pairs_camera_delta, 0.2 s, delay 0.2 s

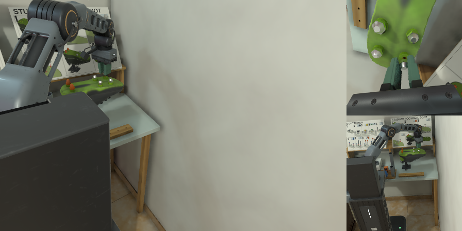R -306 -202 1029, -13 82 56, -91 -32 26, 16. Base. Camera 689, 14 -81 -57

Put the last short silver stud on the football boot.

position x=-2 y=+10 z=+6 rotation rx=-0.1 ry=+0.4 rz=+0.3 grip=-7 | base forward=+0 left=+0 turn_left=+0.0
